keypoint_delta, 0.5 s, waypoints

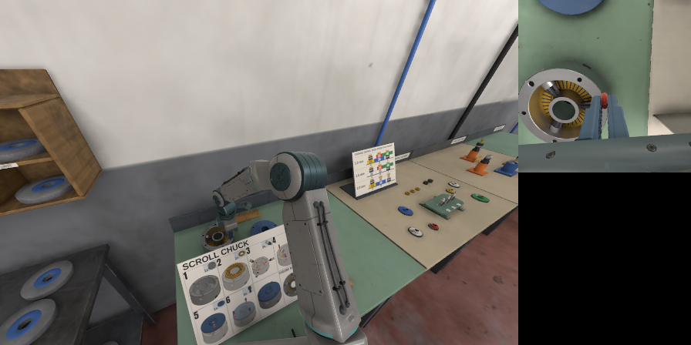R -127 632 496, 0 100 0, 42 0 -91, 7. Base. Camera 772, 0 53 85, 100 0 0

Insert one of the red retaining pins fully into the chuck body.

R463522491501500494496500506 B500500500
